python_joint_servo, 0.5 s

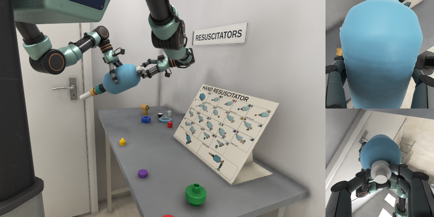R joints 52 -7 30 67 -96 135, 595 50 321, -24 92 -31, -75 -38 -55, 34, tips 0 -25 144, 12 27 146, -12 26 146. L joints 24 3 94 27 -104 21, 572 158 271, 20 -40 -89, -97 -23 -11, 117, tips 0 67 146, 12 -67 147, -12 -67 147. Torso joints 937. Base. Camera -306 -484 396, 88 40 -25, 42 -91 4
right.servo_j([0.913, -0.119, 0.524, 1.167, -1.676, 2.356])
right.gripper.move(0.034)
right.move_thumb(0.000, -0.025, 0.144)
right.move_index(0.012, 0.027, 0.146)
right.move_middle(-0.012, 0.026, 0.146)
left.servo_j([0.425, 0.044, 1.648, 0.471, -1.823, 0.371])
left.gripper.move(0.117)
left.move_thumb(0.000, 0.067, 0.146)
left.move_index(0.012, -0.067, 0.147)
left.move_middle(-0.012, -0.067, 0.147)
torso.move(0.937)
base.move(0.000, 0.000, 0.000)

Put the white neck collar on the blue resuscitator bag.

right.servo_j([0.912, -0.115, 0.525, 1.174, -1.675, 2.353])
right.gripper.move(0.053)
right.move_thumb(0.000, -0.036, 0.145)
right.move_index(0.012, 0.037, 0.146)
right.move_middle(-0.012, 0.036, 0.147)
left.servo_j([0.423, 0.047, 1.650, 0.472, -1.824, 0.380])
left.gripper.move(0.102)
left.move_thumb(0.000, 0.018, 0.146)
left.move_index(0.012, -0.025, 0.149)
left.move_middle(-0.012, -0.026, 0.149)
